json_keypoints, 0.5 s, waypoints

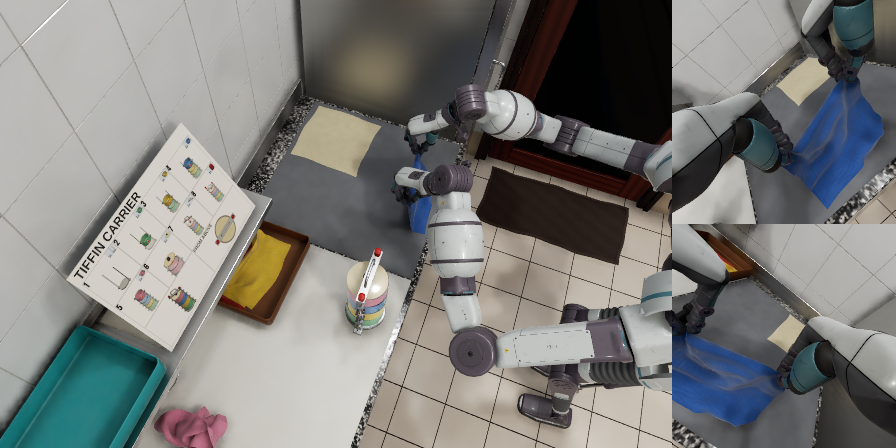R 811 -219 154, 3 1 -100, 99 16 3, 0, tips 20 46 154, 26 62 154, 7 59 153. L 783 -39 139, 4 0 -100, -97 23 -4, 0, tips 22 -44 154, 30 -62 155, 6 -56 152. Base. Camera 629 892 1519, 20 -47 -86, -92 -39 0
{"right": {"points": [808.2, -219.6, 273.5, 801.4, -220.2, 153.3, 821.2, -217.0, 153.8], "thumb": [19.7, 45.9, 153.9], "index": [26.1, 62.2, 154.5], "middle": [6.5, 58.9, 153.5]}, "left": {"points": [778.2, -38.3, 259.4, 772.9, -36.4, 139.1, 792.4, -40.9, 139.8], "thumb": [22.4, -43.8, 153.7], "index": [30.0, -61.9, 154.6], "middle": [6.0, -56.3, 152.0]}, "base": [0.0, 0.0, 0.000]}

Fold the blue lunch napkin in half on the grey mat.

{"right": {"points": [841.6, -219.7, 251.2, 833.9, -220.9, 131.1, 853.6, -217.7, 131.4], "thumb": [24.1, 71.9, 144.7], "index": [28.7, 45.3, 148.1], "middle": [6.9, 54.0, 151.1]}, "left": {"points": [811.9, -40.1, 239.4, 805.6, -37.9, 119.2, 825.1, -42.4, 119.7], "thumb": [24.3, -69.7, 144.4], "index": [28.7, -44.2, 147.8], "middle": [6.5, -52.8, 150.1]}, "base": [0.0, 0.2, 0.000]}
